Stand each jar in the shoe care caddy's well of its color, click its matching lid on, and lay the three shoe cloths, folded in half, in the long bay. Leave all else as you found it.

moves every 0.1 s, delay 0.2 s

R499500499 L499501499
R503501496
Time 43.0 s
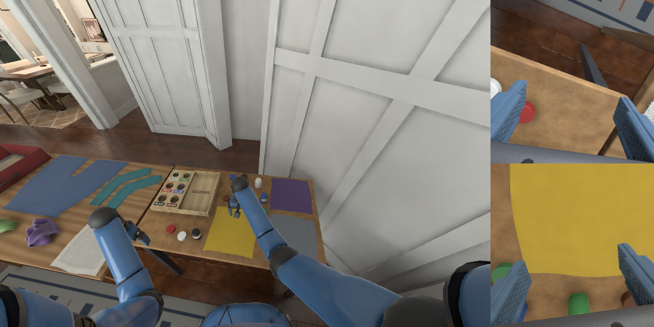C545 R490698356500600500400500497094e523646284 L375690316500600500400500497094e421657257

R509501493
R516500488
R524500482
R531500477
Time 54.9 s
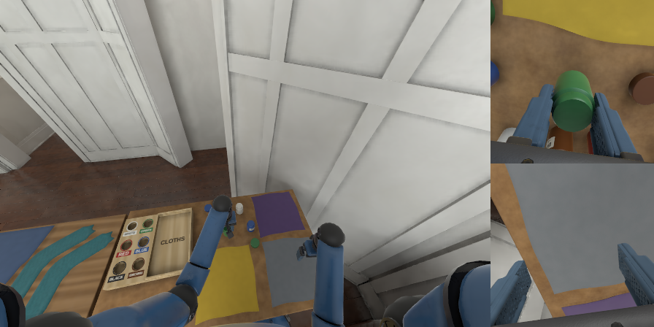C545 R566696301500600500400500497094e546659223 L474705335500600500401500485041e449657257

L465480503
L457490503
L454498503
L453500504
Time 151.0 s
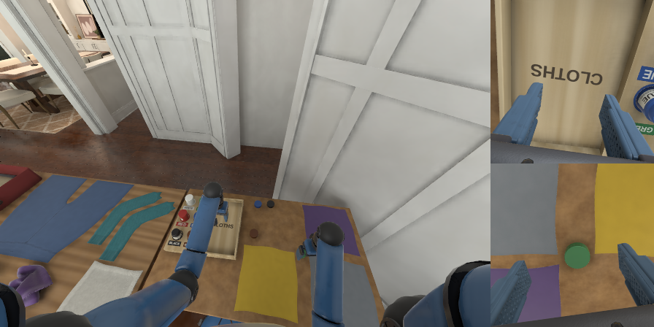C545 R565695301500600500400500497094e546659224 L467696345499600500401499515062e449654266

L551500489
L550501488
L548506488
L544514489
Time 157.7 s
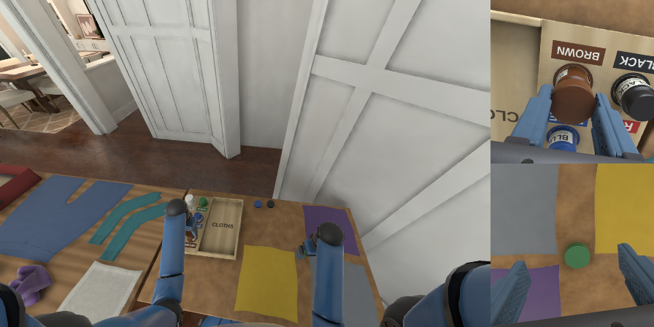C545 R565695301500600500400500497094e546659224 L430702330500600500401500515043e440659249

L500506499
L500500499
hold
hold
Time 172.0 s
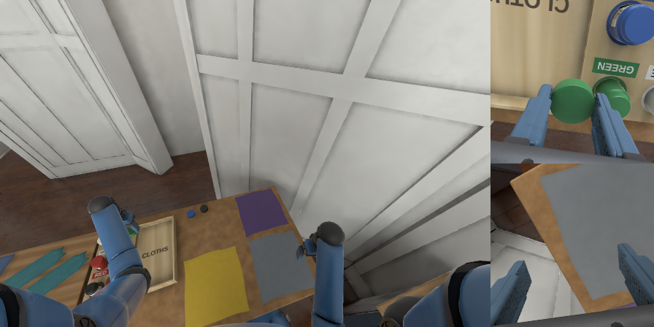C545 R565694301500600500400500497094e546659224 L362697330500600500404500474044e412648268

L481499499
L486500499
L493500499
hold
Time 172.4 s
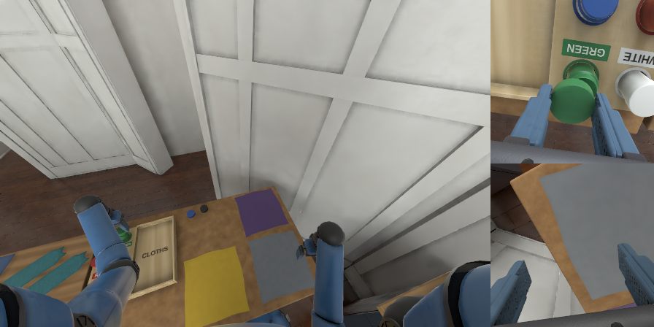C545 R565694301500600500400500497094e546659224 L349697331501600500404501473044e405644271

hold
hold
hold
hold
L501501499
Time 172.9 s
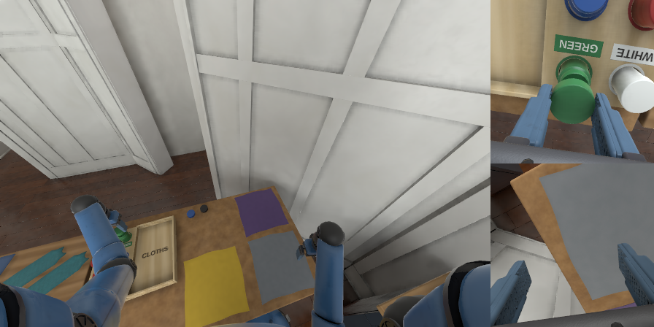C545 R565694301500600500400500497094e546659224 L347697331500600500404500473044e403643271

hold
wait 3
L500502497
L500504497
L500505496
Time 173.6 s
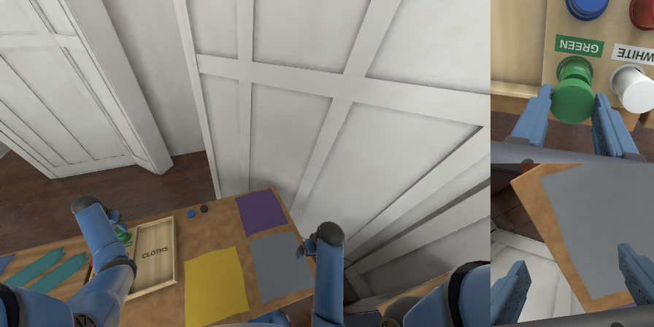C545 R565694301500600500400500497094e546659224 L347697331500600500404500473044e404643271

L500505496
L500506497
L501506498
L501506498
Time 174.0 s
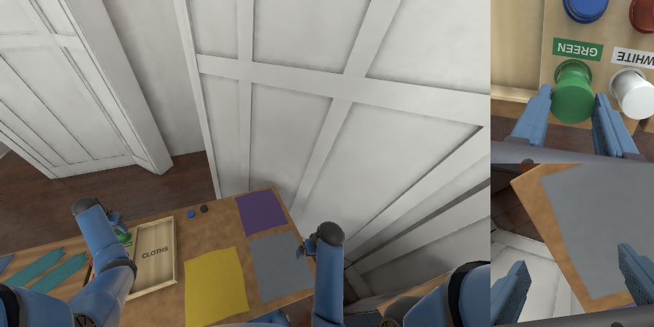C545 R565694301500600500400500497094e546659224 L347699330500600500404500473044e404643271

L501506498
L500505498
L500505499
L500506499
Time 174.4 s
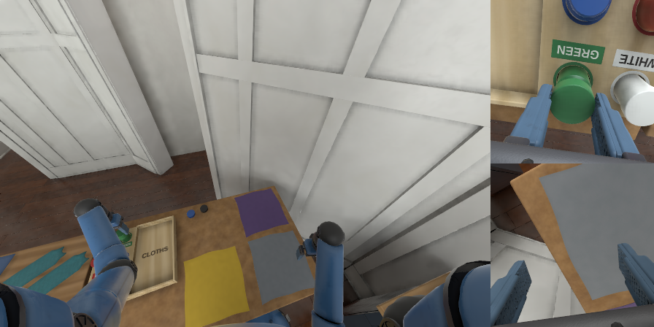C545 R565694301500600500400500497094e546659224 L347701330500600500404500473044e404643271

L501506499
L501506498
L501500499
L501500499500500500500
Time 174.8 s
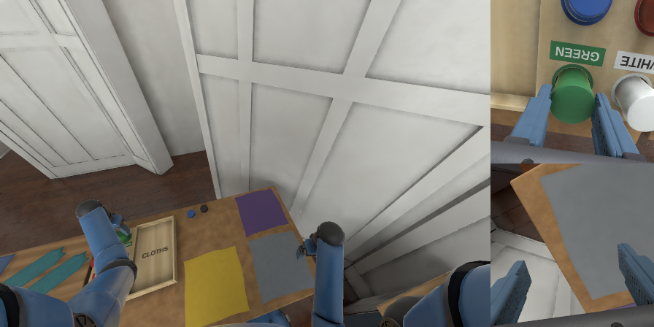C545 R565694301500600500400500497094e546659224 L347704330500600500404500473044e404643271

hold
R500500499
hold
hold
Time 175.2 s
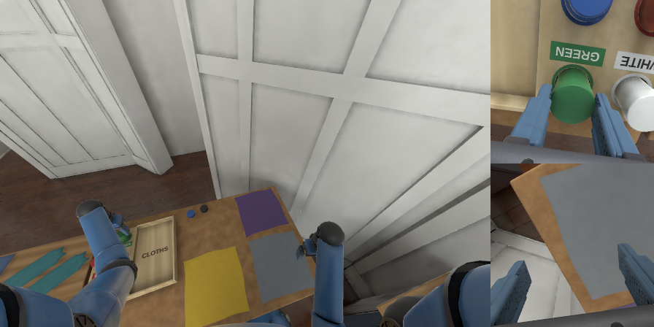C545 R565694301500600500400500497094e546659224 L347704330500600500404500473044e404643271

hold
L500502499
R500501499 L500504499
L501505499
L501507499
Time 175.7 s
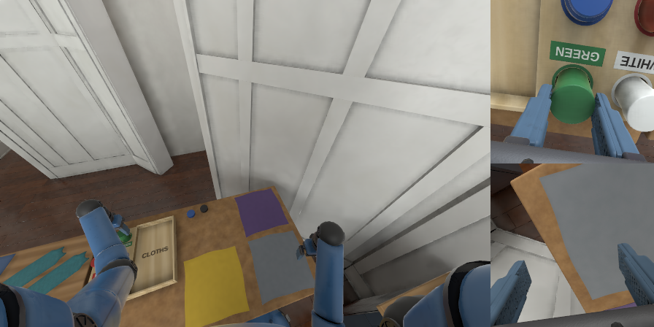C545 R565694301500600500400500497094e546659224 L347704330500600500404500473044e404643271

L501509499
L501511499
L501513499
L501515499
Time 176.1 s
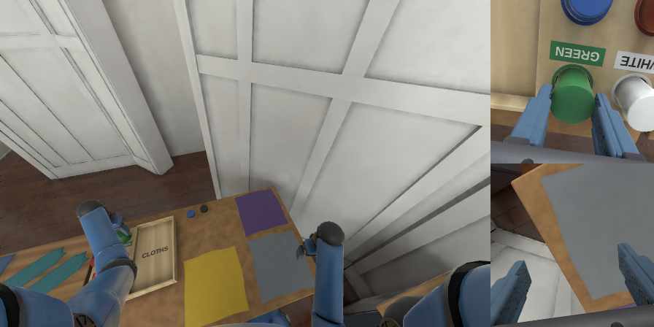C545 R565694302500600500400500497094e545659225 L346704331500600500404500473044e403643272

hold
hold
L501509499
L501504499
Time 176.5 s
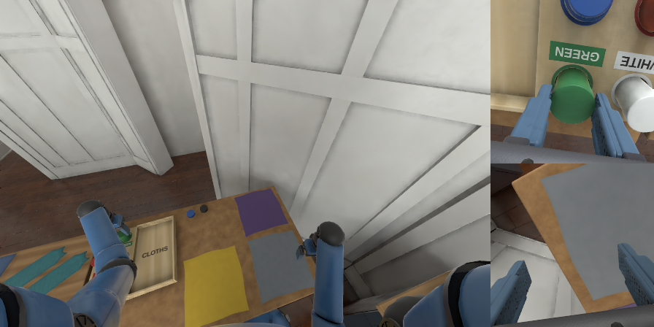C545 R564694302500600500400500497094e545659225 L346704331499600500404499473044e402643272

L501500499
L501497499
L501495499
L501494499
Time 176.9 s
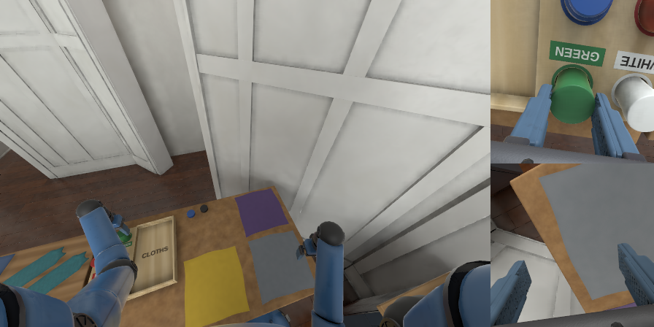C545 R565694301500600500400500497094e546659224 L347704330500600500404500473044e404643270

hold
L500499499
hold
hold
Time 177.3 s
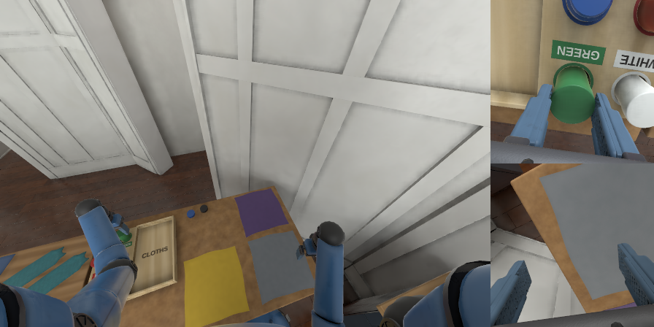C545 R565694301500600500400500497094e546659224 L347702330500600500404500473044e404643271

hold
L500502499
L500503499
L501504499
L501504499500500500514
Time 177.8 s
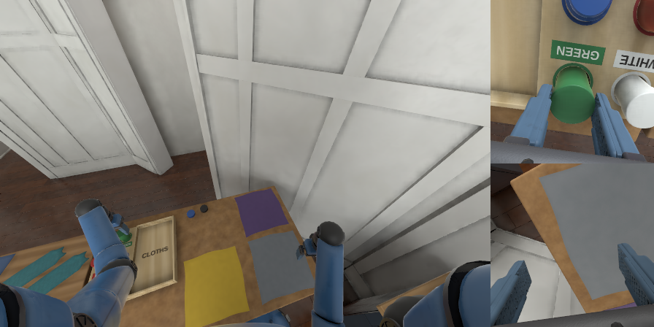C545 R565694301500600500400500497094e546659224 L347703330500600500404500473044e404643271

hold
hold
hold
hold
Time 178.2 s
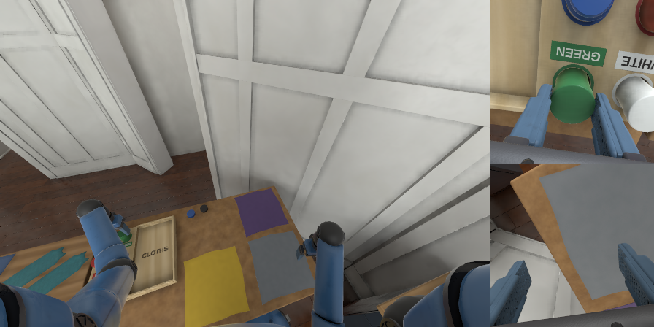C545 R565694301500600500400500497094e546659224 L347704330500600500404500473050e404643271

hold
hold
hold
L500500497
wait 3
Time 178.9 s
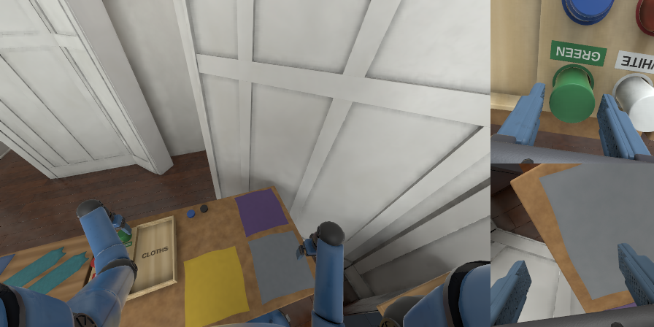C545 R565694301500600500400500497094e546659224 L347704330500600500404500473058e404643271

L501493499
L503486500
L513485505
L525488510
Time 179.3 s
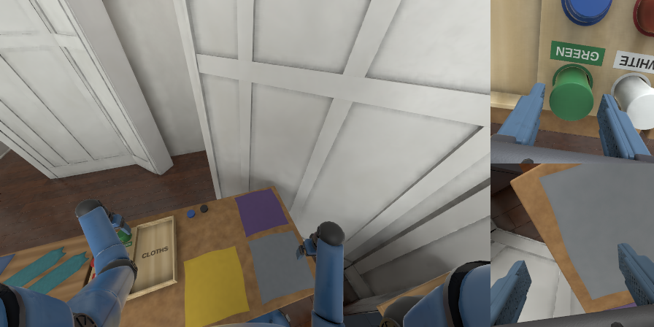C545 R565694301500600500400500497094e546659224 L347702330500600500404500473058e404643271

L535493515
L541498518500500500504
L543501519
L543502519
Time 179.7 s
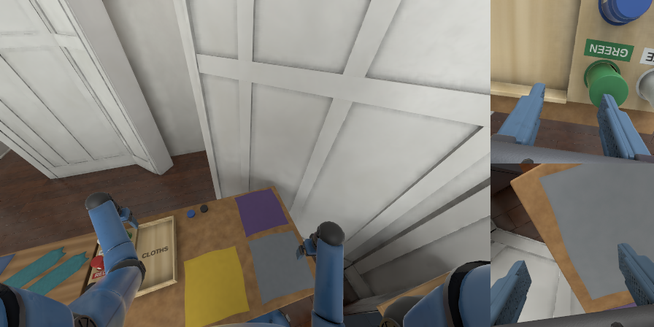C545 R565694301500600500400500497094e546659224 L359697336500600500404500473058e409645271

L543502518
L543502518
L543501519
L543501519
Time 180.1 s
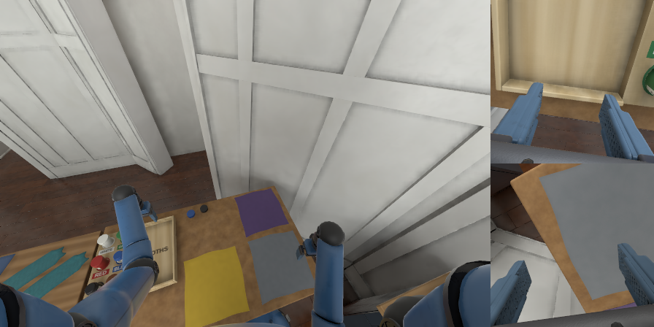C545 R565694301500600500400500497094e546659224 L378698344500600500404500473062e418648273

L543502519
L543503519
L542506519
L541510518
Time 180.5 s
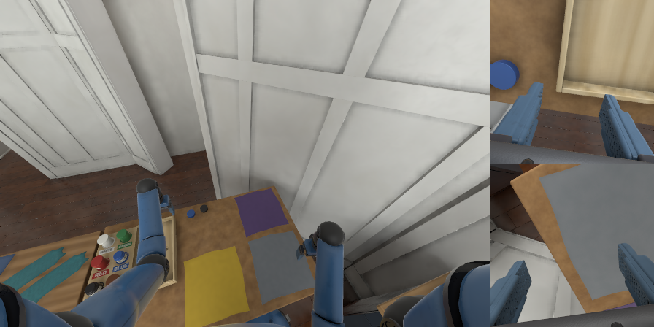C545 R565694301500600500400500497094e546659224 L397699353500600499404500473062e425648275

L536514516
L530515513
L522512509
L514508505
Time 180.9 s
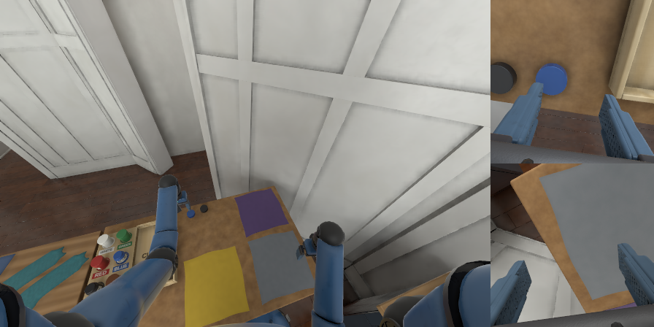C545 R565694301500600500400500497094e546659224 L414703361500600499404500473062e431647280

L507504502
hold
L500500498
hold
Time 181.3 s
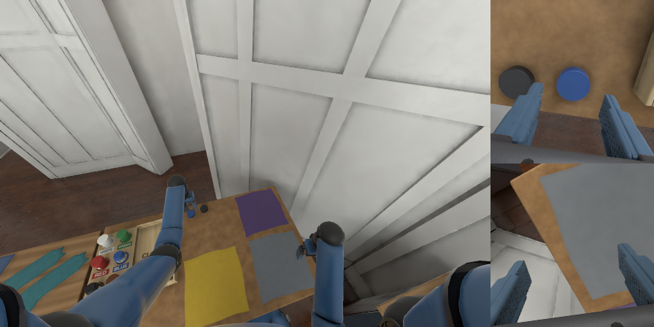C545 R565694301500600500400500497094e546659224 L420707364500600500404500473062e433646282

L500501498500500500496
L499508499
L498515500
L498521499
L499523498
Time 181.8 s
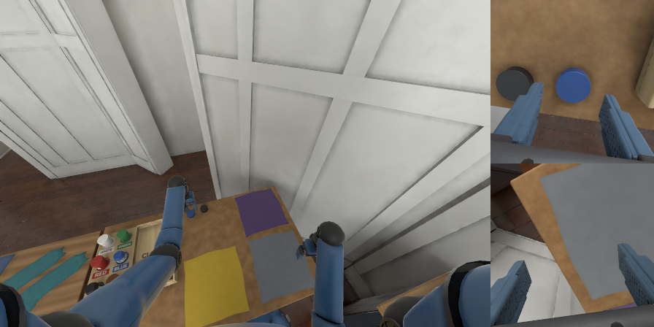C545 R565694301500600500400500497094e546659224 L420708364500600500404500473062e433646282

L500522498
L500517498
L500509498
hold
